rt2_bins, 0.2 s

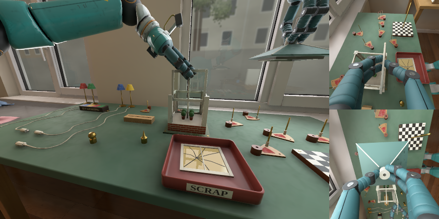R 577 -283 287, 0 1 -100, -99 12 0, 12, tips 0 -17 145, 12 11 146, -12 14 146. L 552 -16 197, -2 -71 -70, -100 8 -5, 0, tips 0 7 144, 12 -8 146, -12 -8 146. Base. Head 7 17. Camera 188 11 196, 95 11 -30, 12 -99 0

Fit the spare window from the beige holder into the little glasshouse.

0 128 128 128 128 128 128 254 128 128 128 128 128 128 128 128 128 128 128 108 130 128 128 255 128 131 130 128 126 130 128 126 130 128 128 128 128 128
